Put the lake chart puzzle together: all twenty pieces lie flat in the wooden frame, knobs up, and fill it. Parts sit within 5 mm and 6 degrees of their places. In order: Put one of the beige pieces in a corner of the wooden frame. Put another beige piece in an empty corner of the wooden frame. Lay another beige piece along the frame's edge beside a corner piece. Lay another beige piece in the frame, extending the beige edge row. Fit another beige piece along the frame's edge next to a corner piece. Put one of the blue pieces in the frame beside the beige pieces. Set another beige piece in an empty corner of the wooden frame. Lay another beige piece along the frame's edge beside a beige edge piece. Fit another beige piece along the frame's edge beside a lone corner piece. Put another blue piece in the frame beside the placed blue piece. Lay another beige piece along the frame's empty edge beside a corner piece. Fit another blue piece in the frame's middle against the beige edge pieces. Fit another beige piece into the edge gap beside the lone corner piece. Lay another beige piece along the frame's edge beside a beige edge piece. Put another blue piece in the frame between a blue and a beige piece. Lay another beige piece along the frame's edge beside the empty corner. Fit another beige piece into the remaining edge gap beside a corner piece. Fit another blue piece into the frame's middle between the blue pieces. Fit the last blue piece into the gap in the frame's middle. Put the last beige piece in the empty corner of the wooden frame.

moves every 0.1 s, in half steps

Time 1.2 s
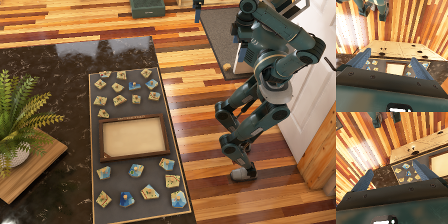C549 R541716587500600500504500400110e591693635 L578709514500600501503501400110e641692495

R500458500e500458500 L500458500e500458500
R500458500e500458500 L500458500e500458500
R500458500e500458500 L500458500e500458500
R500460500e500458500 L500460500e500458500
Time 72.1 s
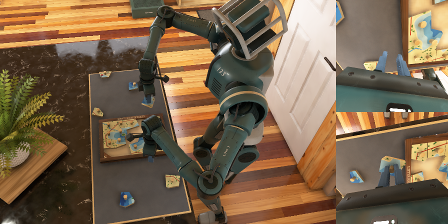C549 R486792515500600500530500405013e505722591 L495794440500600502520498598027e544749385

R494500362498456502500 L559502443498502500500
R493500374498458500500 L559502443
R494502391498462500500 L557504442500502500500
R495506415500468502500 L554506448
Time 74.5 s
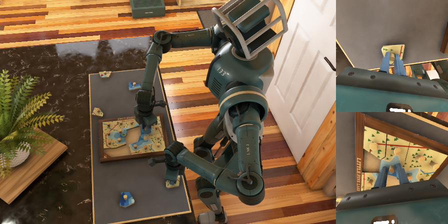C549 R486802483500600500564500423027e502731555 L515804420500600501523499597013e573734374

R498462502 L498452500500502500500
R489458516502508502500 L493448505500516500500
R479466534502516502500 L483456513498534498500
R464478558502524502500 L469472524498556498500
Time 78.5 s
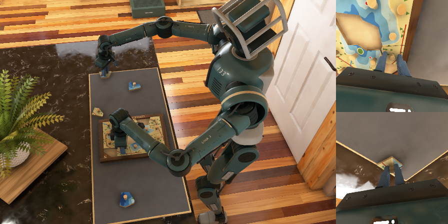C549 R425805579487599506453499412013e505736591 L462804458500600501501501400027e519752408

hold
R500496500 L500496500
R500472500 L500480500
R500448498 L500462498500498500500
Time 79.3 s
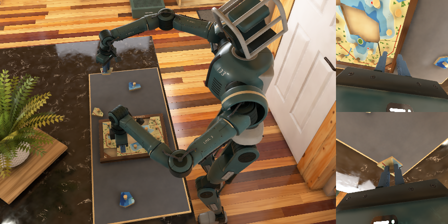C549 R430792571487599506453499412013e507728595 L462794452500600501520501402027e520749405

R559494412 L507496446500454500500
R567500399 L508500440500452500500
R571500394500498500500e499480494 L507500436500452500500
R571500394e494478480 L507500436500452500500
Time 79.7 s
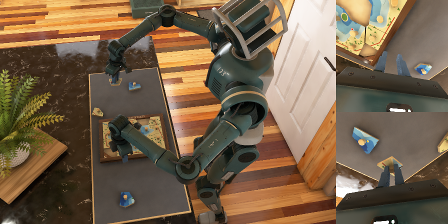C549 R445792549486599506455499411013e507724597 L464794439500600501553501415027e526748398

R571500394 L507500436500452500500
R571502392 L507500438500452500500
R571500392500498498500 L507500438500452500500
R571500394 L509502436498454500500
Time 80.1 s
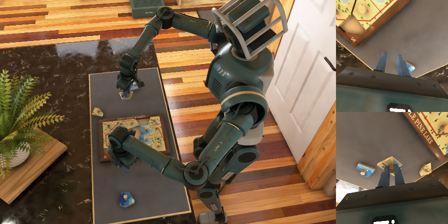C549 R461792526487599506455500411013e505722589 L465794425500600501580501440027e532748393

R569500394498498500500 L509502436498454500500
R568500396498498500500 L507502438500452500500
R564500405 L507504438500452500500
R556500414500498500500 L508506438500454500500
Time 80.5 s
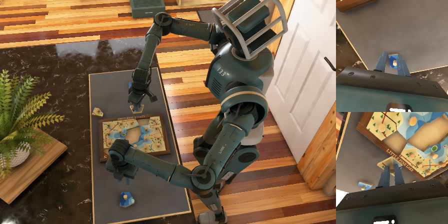C549 R476792505487599506456499410013e502721575 L467795411500600501596500472027e537747388

R544506434 L508506442500456500500
R530514455 L506504450500458500500
R515528477 L504504462500466500500
R506536491 L501502474500476500500
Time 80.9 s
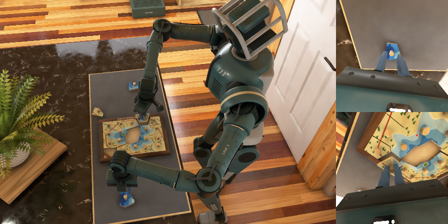C549 R481796496487599506456500410013e501723566 L468796402500600501600500500027e541746386

R503526496 L501502486500488500500
L501500496
hold
R500500502
hold
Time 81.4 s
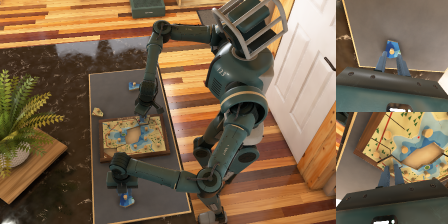C549 R482798496487599505457499410013e501725565 L468796400500600501600500503027e542746385

hold
R500504500502498500500 L500514500
R500508500 L500528500
R500514500 L500534500
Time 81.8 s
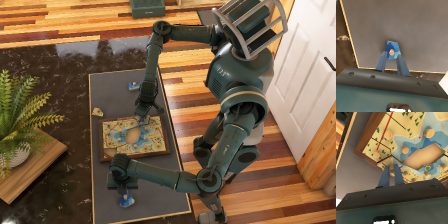C549 R481799496487599506457500410013e501725565 L468799400500600501600500503027e542747386

R500516500 L500530500
R502514502 L500524500
R502508502 L500520500
R502506502 L500514500
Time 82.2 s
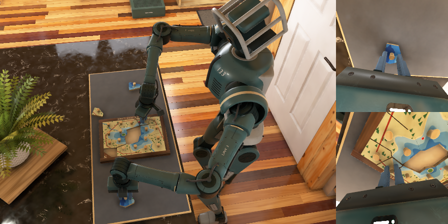C549 R482802496487599506457500410013e501727565 L468804401500600501600500503027e542749386

R500506500500500500514 L500508500498500500473
hold
R500500500
hold
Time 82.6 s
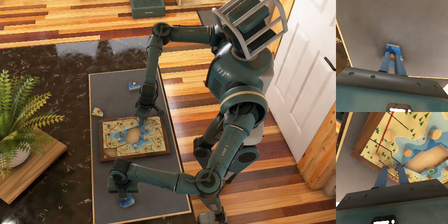C549 R482803496487599506457500410027e501727565 L468806401500600500600500503013e542749386

R500496500 L500494498
R500480500 L500472500
R500462502 L500450502500502500500
R497458514498506500500 L499446514500514500500
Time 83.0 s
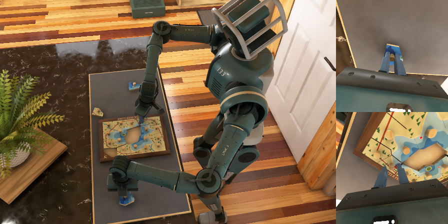C549 R482798496487599506457500410027e501725565 L468800401500600500600500503013e542747386

R494466529498512498500 L501456533500528500500
R488478549496518497500e505480548 L502472562500546500500
R485488564495524497500 L501484586500564500500
R482496578495526497500 L503494607500574500500
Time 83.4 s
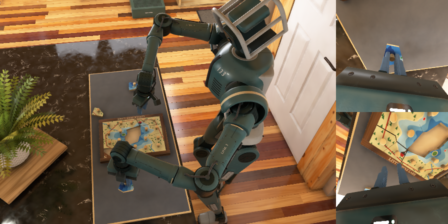C549 R479793506489599505446498416027e502721575 L468793413499600500595501470013e539746387

R480500588495528497500 L503500623500580498500
R480500590495528495500 L502500629500582498500
R480500590497526495500 L502500629502582500500
R480502590497526495500 L503500627502582500500
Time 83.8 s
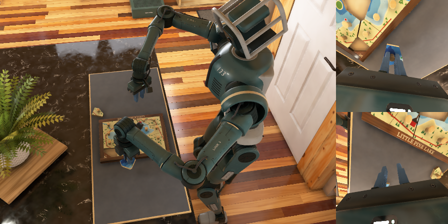C549 R475793525493600503430497429027e506721592 L469793440500600500561501420013e529748395

R478502589497528495500 L503500627500582498500
R478504589497528495500 L502500619500580500500
R480506590497528495500 L503502605500576500500
R481506582497526495500e527504546 L502506578502562500500
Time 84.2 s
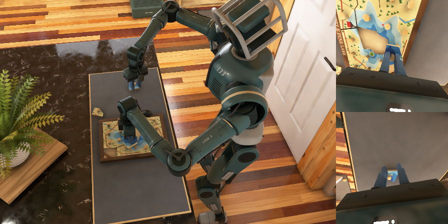C549 R470794542496600501418498443027e512723606 L470793463500600500511500401013e518749408

R484506570499524496500e523500535 L501512553502546498500
R487504553498518498500e519498526 L500528529500526498500
R490502537498512498500e514500519 L501536515500510500500
R494502519500508500500e506504509 L501526504
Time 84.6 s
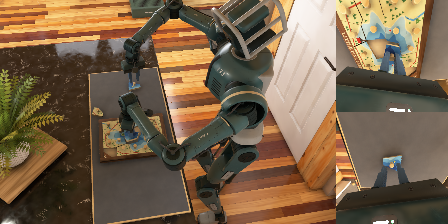C549 R467795557499600499410499457027e517723612 L470798474501600501482501402013e515752414

hold
R500500500500500500500
hold
hold
